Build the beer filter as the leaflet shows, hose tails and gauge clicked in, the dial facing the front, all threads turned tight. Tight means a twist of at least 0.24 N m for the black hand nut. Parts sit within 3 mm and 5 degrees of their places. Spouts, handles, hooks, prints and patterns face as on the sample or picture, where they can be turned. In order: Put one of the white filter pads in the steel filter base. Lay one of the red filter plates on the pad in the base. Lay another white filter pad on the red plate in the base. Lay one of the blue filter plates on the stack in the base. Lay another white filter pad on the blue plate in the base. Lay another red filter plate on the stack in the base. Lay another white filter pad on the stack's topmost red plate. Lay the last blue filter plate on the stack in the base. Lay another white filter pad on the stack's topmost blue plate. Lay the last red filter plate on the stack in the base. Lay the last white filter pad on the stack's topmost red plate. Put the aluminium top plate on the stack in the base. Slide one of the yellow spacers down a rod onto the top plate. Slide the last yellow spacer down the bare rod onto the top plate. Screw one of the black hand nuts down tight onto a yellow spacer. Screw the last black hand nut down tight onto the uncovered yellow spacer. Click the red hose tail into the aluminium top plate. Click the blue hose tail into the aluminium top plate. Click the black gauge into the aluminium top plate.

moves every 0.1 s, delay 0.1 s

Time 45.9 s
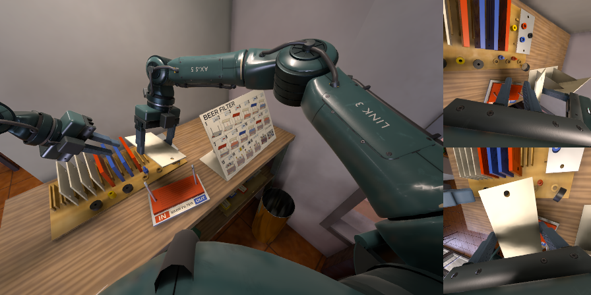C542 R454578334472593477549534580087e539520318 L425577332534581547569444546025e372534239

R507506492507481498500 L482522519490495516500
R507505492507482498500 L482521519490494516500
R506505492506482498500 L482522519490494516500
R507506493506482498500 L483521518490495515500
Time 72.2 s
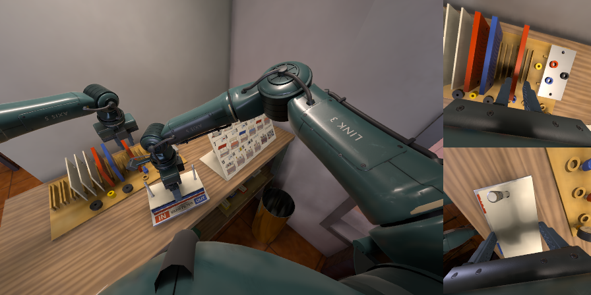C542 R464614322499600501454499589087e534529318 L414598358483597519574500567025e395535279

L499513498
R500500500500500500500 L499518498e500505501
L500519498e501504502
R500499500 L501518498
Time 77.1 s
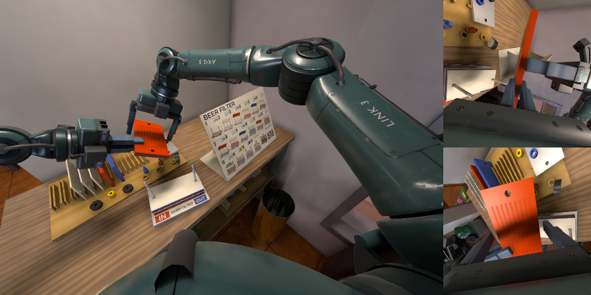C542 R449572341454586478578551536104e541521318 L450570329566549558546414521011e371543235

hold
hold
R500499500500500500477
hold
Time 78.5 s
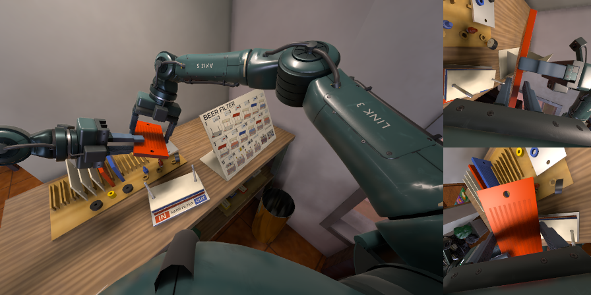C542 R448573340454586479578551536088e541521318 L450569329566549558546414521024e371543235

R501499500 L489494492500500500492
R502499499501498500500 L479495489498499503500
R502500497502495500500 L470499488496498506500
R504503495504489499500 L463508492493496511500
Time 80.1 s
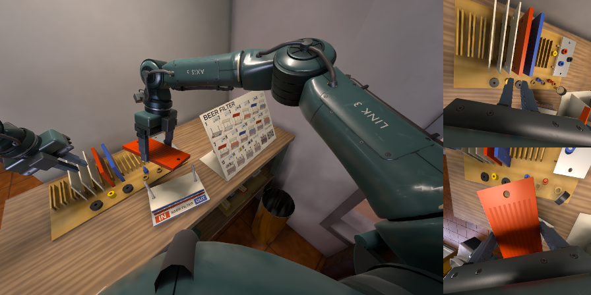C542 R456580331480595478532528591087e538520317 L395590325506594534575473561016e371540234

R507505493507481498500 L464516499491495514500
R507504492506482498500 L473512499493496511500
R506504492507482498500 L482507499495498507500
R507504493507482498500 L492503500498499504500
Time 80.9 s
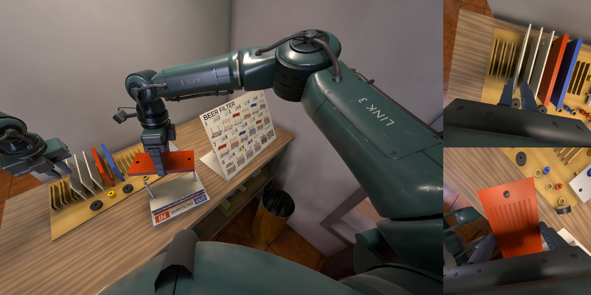C542 R462585325495600491480508598087e538518316 L379598325482597519573500568016e372541241

R506505494506483498500
R504508495505486498500
R503510497503491499500
R502510498
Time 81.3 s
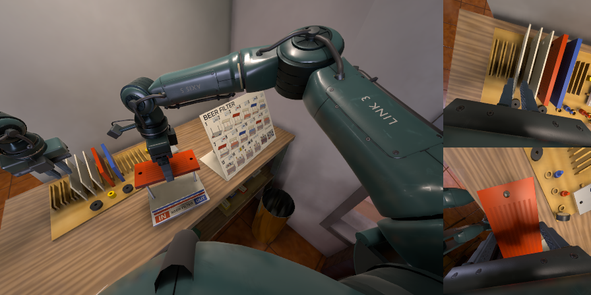C542 R464588322499600499457500590087e538517316 L379598325482596519573500568016e372541241

R501506499501499500500
R500503500
hold
hold
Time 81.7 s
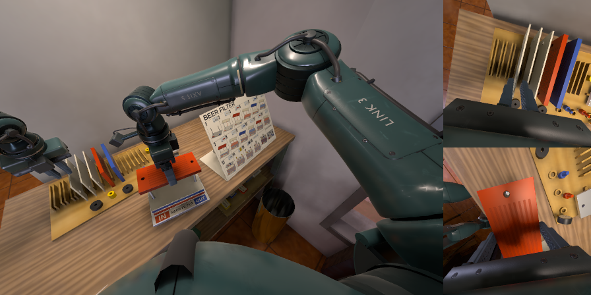C542 R465591322500600501453499588087e538518317 L379598325482596519573500568016e372541241

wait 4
R500500500
hold
L500503500
R500500500 L501507500500501500500
R500502500500500499500 L501513499e500500500
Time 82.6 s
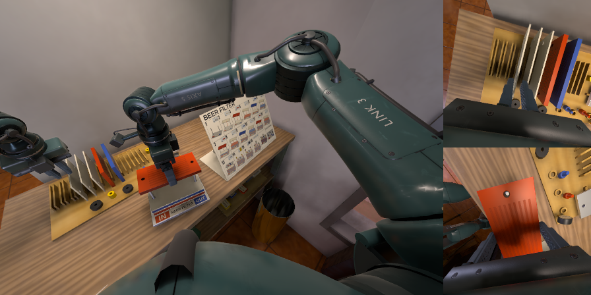C542 R464591322499600501454499589087e538518317 L379598325482596519573500568016e372541241

R500505499 L501518499500501500500
R499508499 L501520499
R500513499 L500519499
R500520501 L500512500
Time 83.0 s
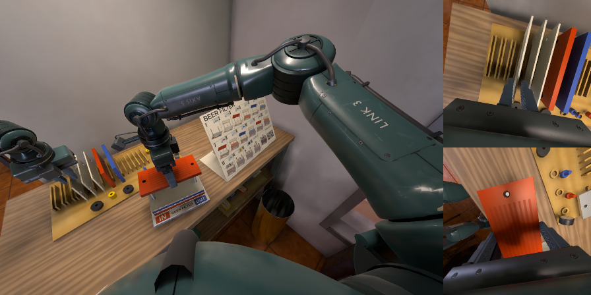C542 R464594321500600501453499589087e537520317 L379606325482597519574500567016e372543241

R500527500500499500500 L500507501500501500484
R500531500 L500503500
R501531500e493513500
R501527500e494512500 Le500499500
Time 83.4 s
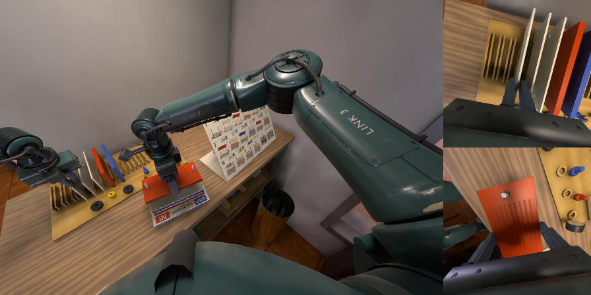C542 R464605322500600501453500588087e535525318 L379609325482597519575500567006e373544242

R500520499 L500500500
R500512500
R500506500500500500516
L500496500
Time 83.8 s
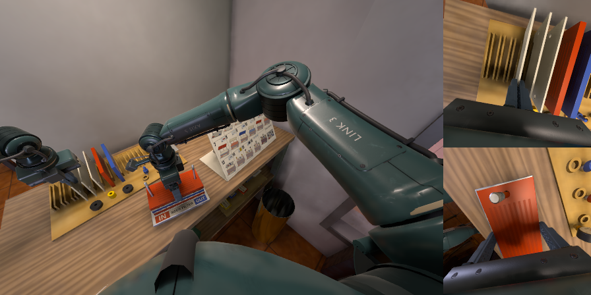C542 R464613322500600501453499588087e533529318 L379609325482597519575500567003e373543242

L500491500
L500483500
R500499500 L500475500
R500493500 L500467500
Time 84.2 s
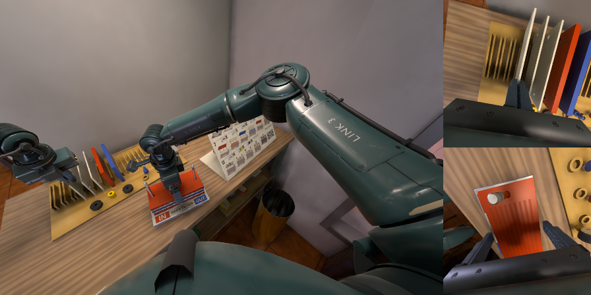C542 R464614322500600501453500588103e533529318 L379605325482597519575500567003e372542241

R500485501500501500500 L501463500
R500476502499504500500 L503463500500500499500
R499472503497508501500 L506465501501500497500
R498475505495513502500 L512473501503501495500
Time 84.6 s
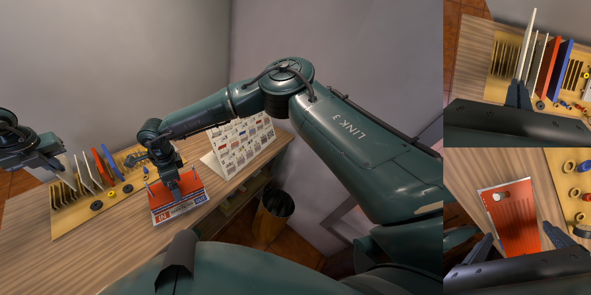C542 R464608322500600500455500589103e534526318 L379591325483597520575500567003e372539241

R497480507494517502500 L518481502504502494500
R496483508494519502500 L525488502506503492500
R496484508494519502500 L529493503507503490500
R496484507494518502500 L531496502507504488500
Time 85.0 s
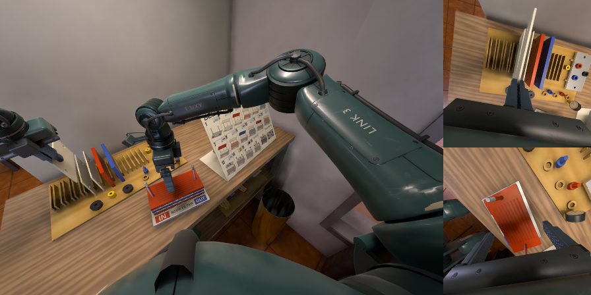C542 R463599324497600493476506597103e537524318 L387581325492596525576489564003e372537239

R496484507493518502500 L531495503507504488500
R496484508493519502500 L531495503507504489500e499499493
R497484508494519503500 L532495503508503489500
R497484508494519503500 L532495502508503488500
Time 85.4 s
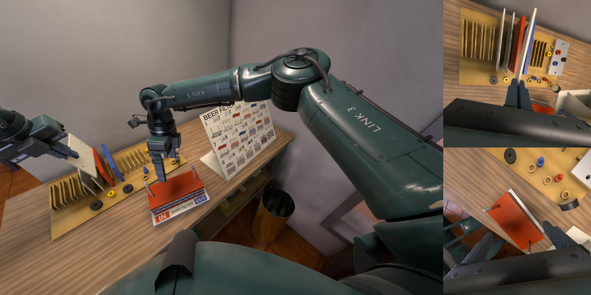C542 R462592328491598485502516599103e539524318 L400579326509593535576471558003e371538236

R496484508494519502500 L532494502508504488500
R495484508493519502500 L531494503507504489500
R495484509494518502500 L531494503507504489500
R496484509494518503500 L532494502508504488500
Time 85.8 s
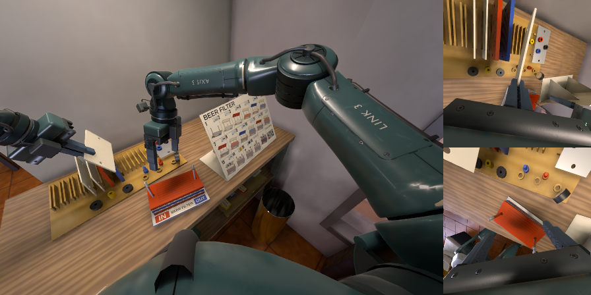C542 R460585331482596479528525593103e541522319 L413577327526586544572453550003e371539234

R496483508494518503500e504493500 L532494501508504488500
R496483508493519502500 L531494501507504489500
R496484509493519502500 L531493502507504489500
R496485510493519502500 L531494502508504489500
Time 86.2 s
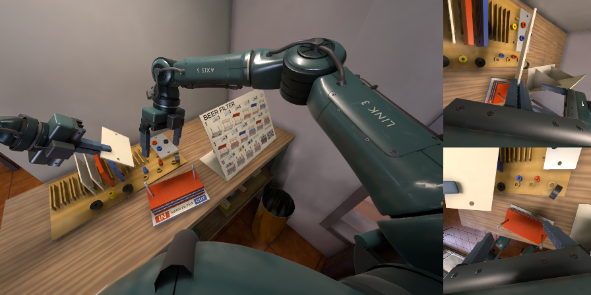C542 R458578335473593477550534579103e543520319 L426574328542575551565436541003e371540232

R496484510494518502500 L531494502508504489500
R496483509494518502500 L531493502507504489500
R496483509494519503500 L531493501507504488500
R496484509494518503500 L527494501507503490500
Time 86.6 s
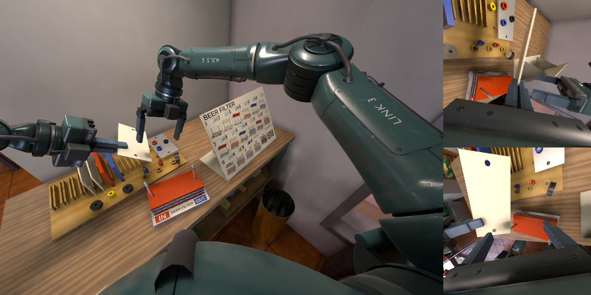C542 R457572338464590476568543560103e544519319 L439572329556562555556423530003e371542233

R496486508494516502500 L522495501506502492500
R497489506496512501500 L515496501504502494500
R498493504498508501500 L509498500
R499497502 L504499500
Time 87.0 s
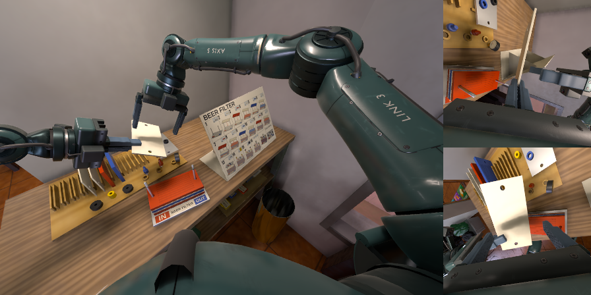C542 R455566342456587479578549539103e546517318 L448570329565550558547414521003e371544235

R500499501499501500500 L502500500500500499500
hold
R500501500500500500500
hold
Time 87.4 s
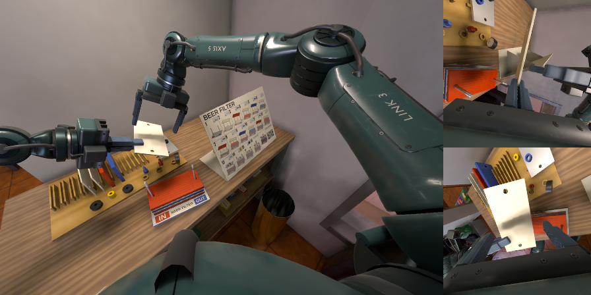C542 R455565342455587479579550535103e546517318 L450569329566548558545413521003e371544235

R500500500
hold
hold
R497502500
R494505499
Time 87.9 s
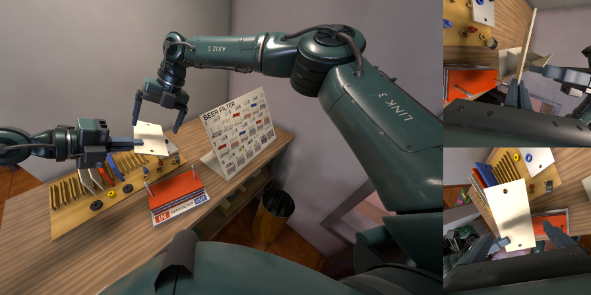C542 R455565342454587479579550536103e546517318 L450569329566548558546413521003e371544235

R489511498
R487515498
R488515498
R491513498500501501500
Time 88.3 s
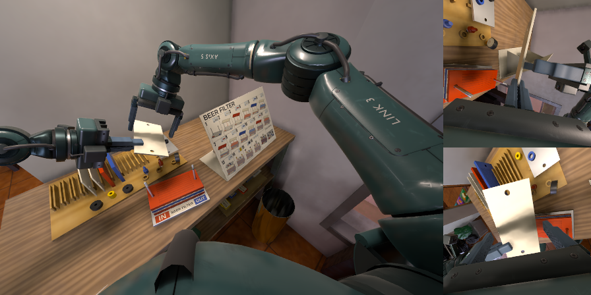C542 R450570342455587479579550536103e543519318 L450569329566549558546413521003e371544235

R494508499
R497505499
hold
hold
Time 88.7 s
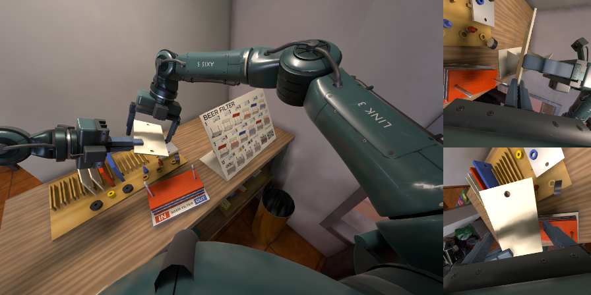C542 R448573341454586480579551535103e541521318 L450569329566549558546413521003e371544235

R501500500500500500477
hold
hold
hold
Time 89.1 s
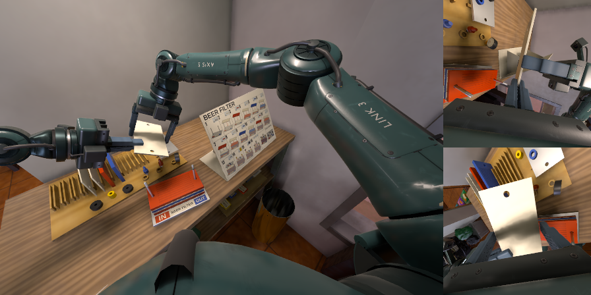C542 R448573341454586480579551535088e541521318 L450569329566549558546413521003e371544235

hold
hold
R500500500500500500492 L500500500501500500522
hold
L500500500500500500500
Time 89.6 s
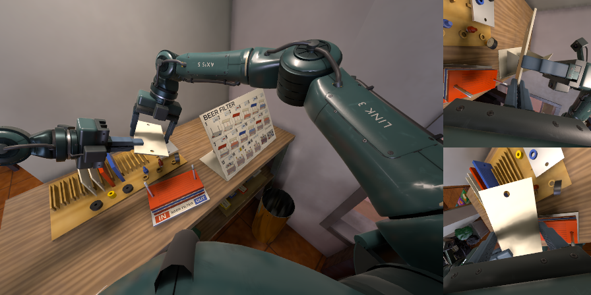C542 R448573341454586480579551535087e541521318 L450569329566548558545413520008e371544235

hold
L499499499
L495496496
R500500500501499500500 L490494493500500501500
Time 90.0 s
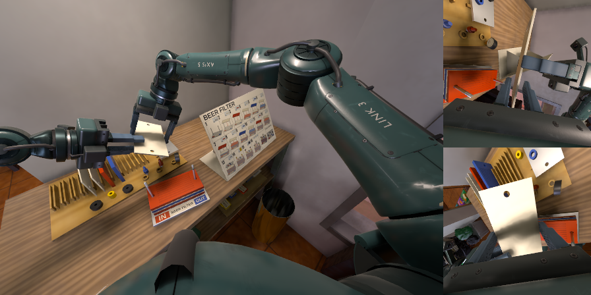C542 R448573341454586480579551535087e541521318 L449569329566548558545413520025e371544235

R500501498501497499500 L482495492498499504500
R502502497502494499500 L476499494496498506500
R504503495504490499500 L472508501493496510500
R506505493505485498500e501500499 L473516509491495514500e501493510
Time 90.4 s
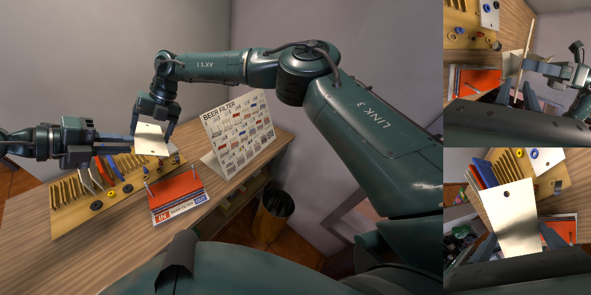C542 R449573340455587479578549539087e540521318 L443568326563553557549416523025e370543230

R507506492506482498500e496498499 L474521514489495516500
R507506491506481498500e495499499 L473521515489495516500
R507506491507481498500 L473521514489495515500
R506506490507481497500 L473521513490494516500
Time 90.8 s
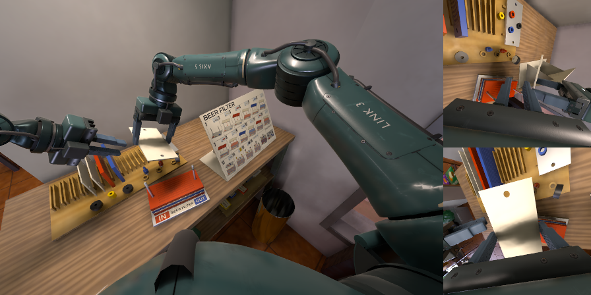C542 R451576337463590477567543560087e540521318 L432575331546572552563432538025e371541236

R506506491507482497500 L474520513490494516500
R507506491506482498500 L474520513490495516500
R507506492506481498500 L473519513490495516500e509492526
R508506493506481498500 L473520513490494516500
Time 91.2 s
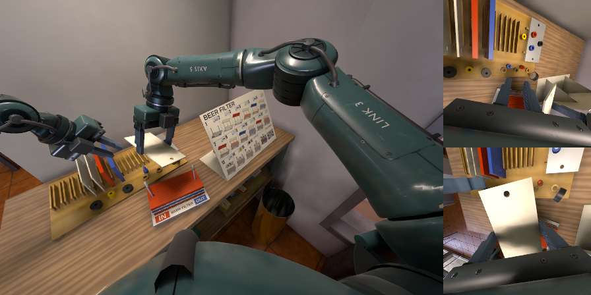C542 R454578333472593477549534580087e539520318 L420584337524587543573455552025e374540246

R507507492507481497500 L473519513490494516500
R507506492507482498500 L473519512490495516500
R507506492507481498500 L474518512490495515500
R507506493506481497500 L476516512491495514500
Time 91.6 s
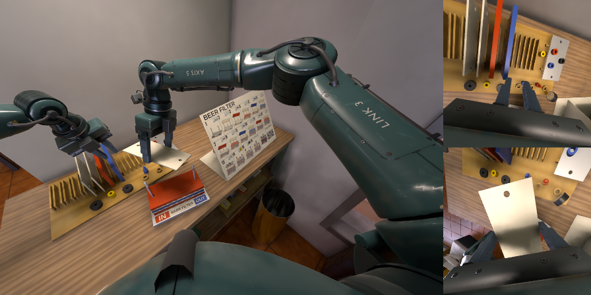C542 R457581330481596480526524593087e538520317 L409592342500595530576480562025e378538257

R507506492506481497500 L482512509493496511500
R506506492507481498500 L488507505495498507500
R507505492507481498500 L495503502
R507506493506482498500 L499501500
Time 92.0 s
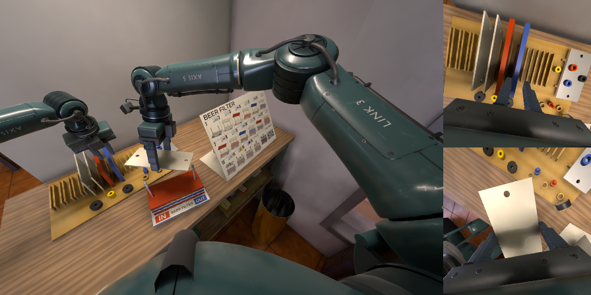C542 R460583327490598486500514599087e538519317 L401597346484597519574499567025e383538265

R506506493506482497500
R506506493507481497500
R506506493507481498500
R506507493506483498500e501494498
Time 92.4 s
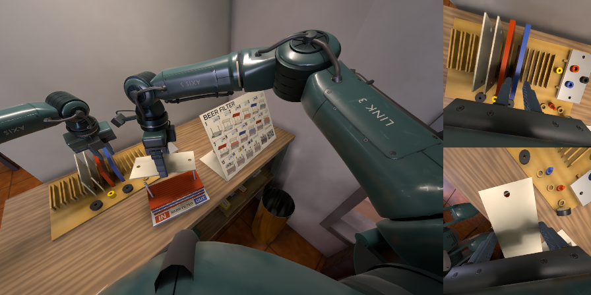C542 R462586324496600494473505596087e538518316 L401598346483597519574500567025e383538265

R505509495504487498500
R503511496503490499500
R501510498
R500507500
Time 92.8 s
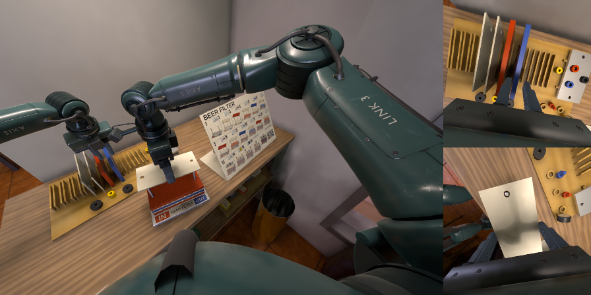C542 R464589322499600500454500589087e538517316 L401598346483597519574500567025e383538265

R500504500500500500500
hold
hold
R500500500
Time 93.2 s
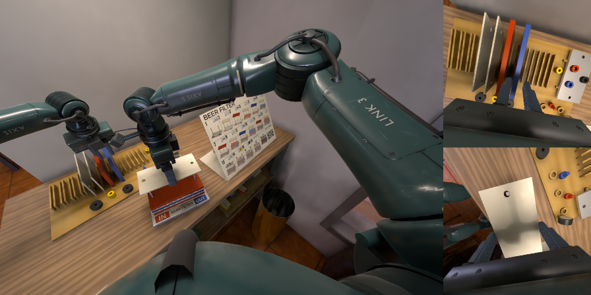C542 R464591322499600501453499588087e538518316 L401598346483597519574500567025e383538265

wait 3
R500501500
R500502500
R500504500 L500503500
R500507500501501501500 L500507500500500501500
R500513500 L500514499
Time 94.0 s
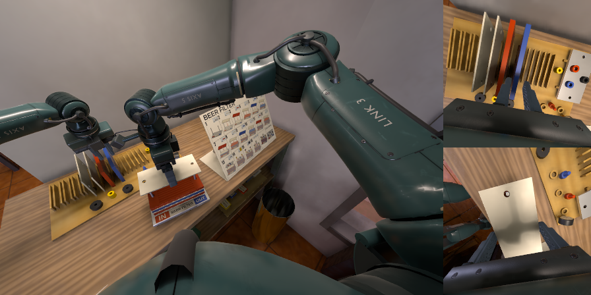C542 R464593322499600501453499588087e538518317 L401598346483597519574500567025e383538265

R500519500500500500500 L500518499
R500527500 L499519500
R500532500 L499517500
R501531500 L500513500
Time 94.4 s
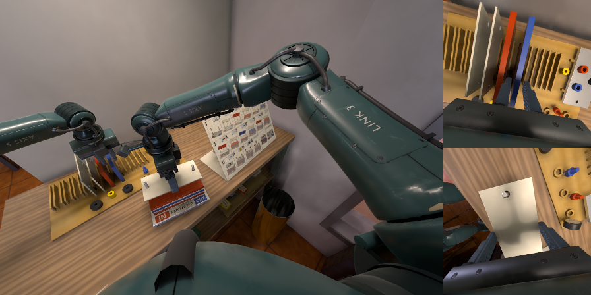C542 R464602322499600501454499589087e537522317 L401605346482597519574500567025e384540266

R500524500 L500508500500500500482
R500514501
R500507500500500500517
R500502500
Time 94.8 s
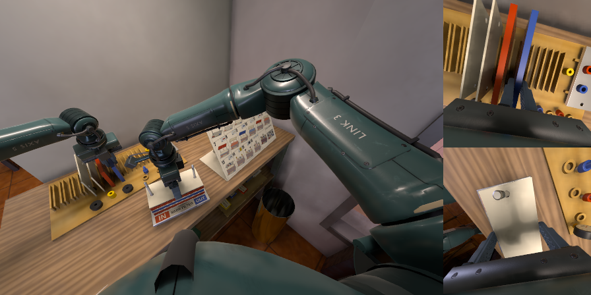C542 R464611322499600501454499589087e535528318 L401608346482597519574500567012e384542266

R500501500
hold
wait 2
R500499500
R500494500500501500500 L500495500
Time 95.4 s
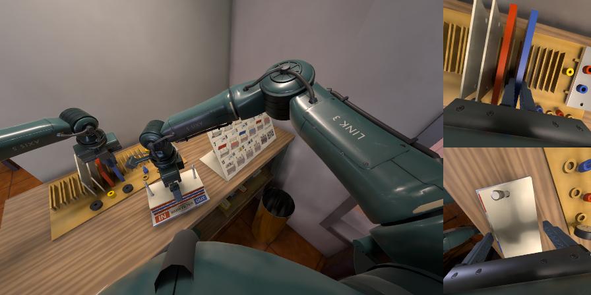C542 R464611322499600501454499589104e535528318 L401608346482597519574500567011e384542266

R500487500500502500500 L501488500
R499480502498505501500 L500476500
R498477504496510502500 L500467500
R498479506495514502500 L501459501
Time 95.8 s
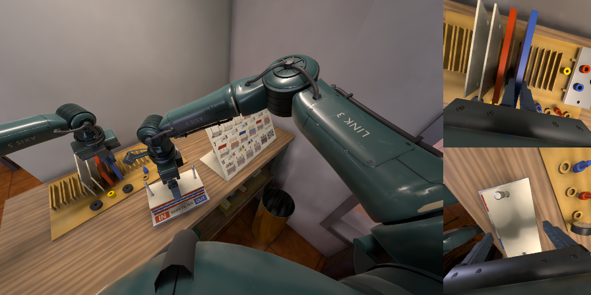C542 R464606322498600500457499590104e536526318 L401604345482597519574500567011e384540266

R497482507494517502500 L502456500501500500500e499481496
R497484507494518502500 L505460498502501498500e498484495
R496484507493518502500 L509468497503502495500e496490492
R496484507493518502500 L515479495505503492500e493494487
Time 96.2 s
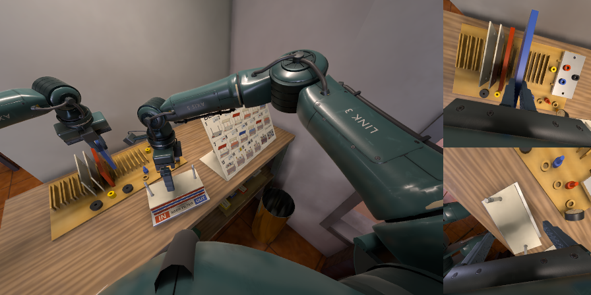C542 R463598325495600493478506597104e538524318 L402587345484597520574499567011e383534264

R496484508493519502500 L520486494508503490500e491500485
R496484508494519502500 L523492493508503488500e490504483
R496484507494518502500 L525493493509504487500
R497484508494518502500 L526495492509504487500
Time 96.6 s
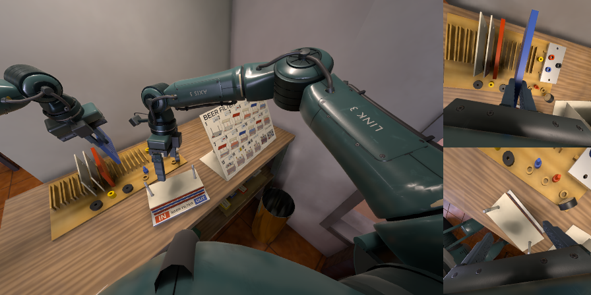C542 R461591328488598485505516599104e540523319 L409580343498596529576482563011e380533258

R496484508494518502500 L525494492509504488500
R496484508493518502500e503494499 L525493492508504488500
R496484508493518502500 L525493492509505487500
R496484508494518502500 L525493492509505487500
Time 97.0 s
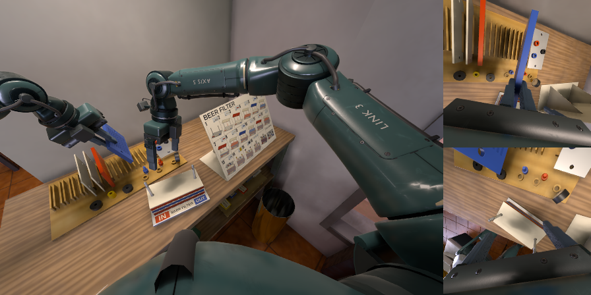C542 R460585331481596480529525592104e541522319 L420578340518590540574461555011e376536251

R496484508494518503500 L525493492509504487500
R496484508494518503500 L524492492508504488500
R496484509493519502500 L525492492508504487500
R496484509493518502500 L524492492509504487500
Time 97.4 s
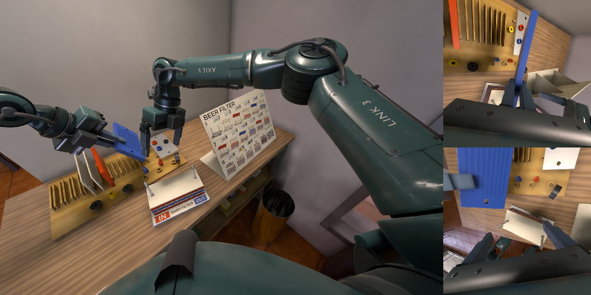C542 R458578335472593477551535579104e543520319 L430576336536579549568442544011e373539244

R496484509494518502500 L524493491509504487500
R496483509494518502500 L525492491509505487500
R496484509494518502500 L524492491509505488500
R496485509494518502500 L522492492508504489500
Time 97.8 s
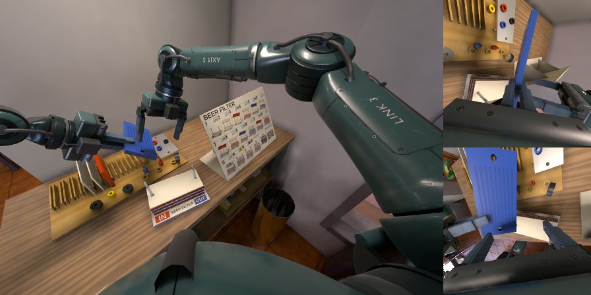C542 R457571339463590477568543559104e545519319 L441572332553564555558425532011e372542239

R496486508494516502500 L519493492507503490500
R497489506496512502500 L514495494505502492500
R499493504498507501500 L507497497503501496500
R499497502499503500500 L504498499502501498500
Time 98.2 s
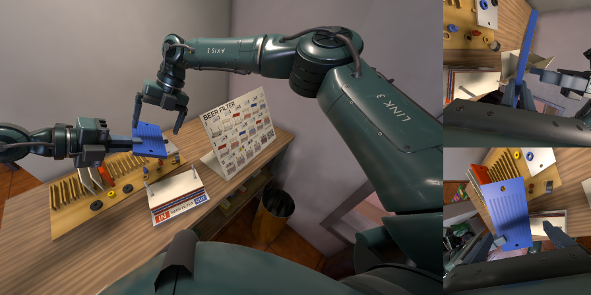C542 R455566342455587479578549538104e546517318 L448570329564551558547415522011e371544235

R500499501499501500500
hold
hold
hold
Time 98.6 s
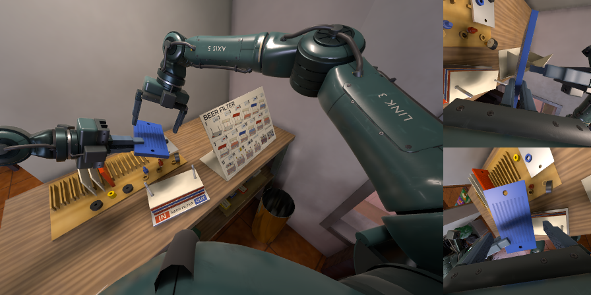C542 R455565342455587479579550535104e546517318 L450569329565549558546414521011e371545235

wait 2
R497503499
R494506498
R490511496500500501500 L500499500501500499500
R487514496
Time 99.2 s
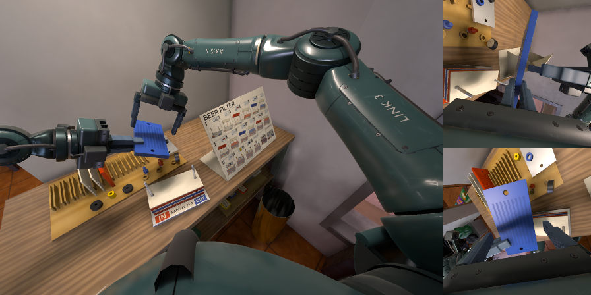C542 R453566342454587479579550535104e545517318 L450569329565549558546414521011e371545235

R488516496
R490514497
R495509498501500500500 L500500499
R497504498
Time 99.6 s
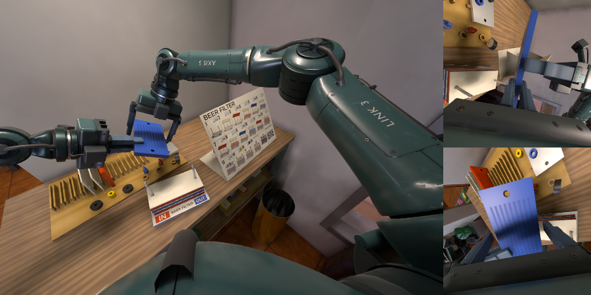C542 R449572340454586479579551535104e542520318 L450569329566548558546413520011e371545235

R499501499
hold
R500500500500500500477
hold
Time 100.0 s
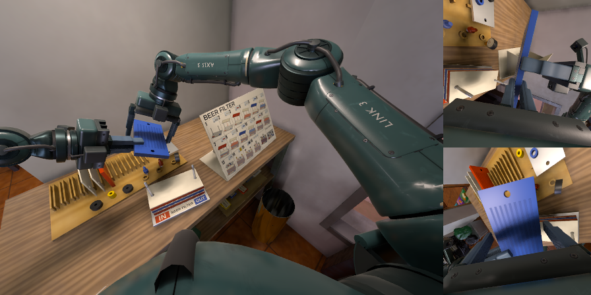C542 R448573340454586480579550536104e541521318 L450570329566548558546413520011e371545235

hold
hold
hold
hold
R500500500500500500492 L501500500500500500513
